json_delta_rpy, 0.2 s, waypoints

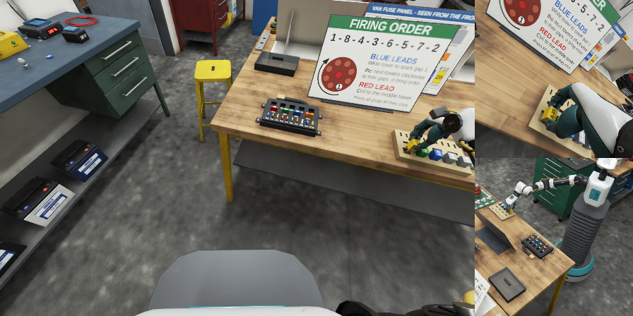R 491 -603 67, 0 0 -100, 93 -36 0, 23, tips 15 28 124, 24 66 125, 6 67 125, -10 43 56, -22 42 51. Base. Camera 101 -7 531, 59 0 -81, -1 -100 0

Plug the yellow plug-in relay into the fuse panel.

{"arm": {"position": {"x": 2.5, "y": 4.4, "z": 19.7}, "grip": 0.09, "thumb": {"thumb_x": 1.1, "thumb_y": 12.8, "thumb_z": -3.6}, "index": {"index_x": -1.0, "index_y": -6.8, "index_z": -1.8}, "middle": {"middle_x": -0.3, "middle_y": -5.2, "middle_z": -1.7}, "ring": {"ring_x": -0.1, "ring_y": -0.5, "ring_z": 0.2}, "little": {"little_x": 0.7, "little_y": -0.8, "little_z": 0.4}}, "base": {"forward": 0.1, "left": 0.0, "turn_left": 0.0}}
